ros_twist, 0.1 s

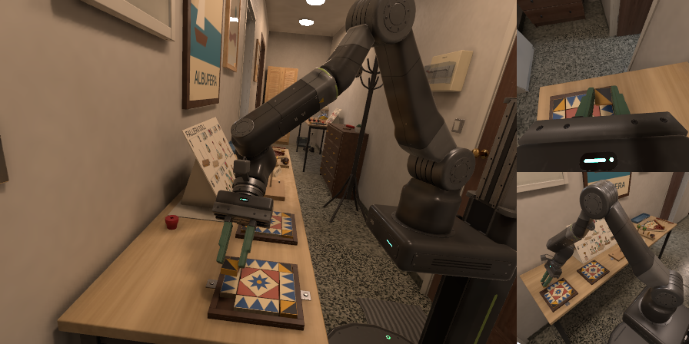R 592 313 96, 12 71 -69, 99 -15 2, 29. Camera 560 724 389, 0 -96 -29, -100 -3 9

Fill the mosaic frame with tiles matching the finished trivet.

twist: {linear: {x: 0.015, y: 0.047, z: -0.120}, angular: {x: -0.06, y: 0.06, z: 0.29}}
gripper: {position: 0.000}
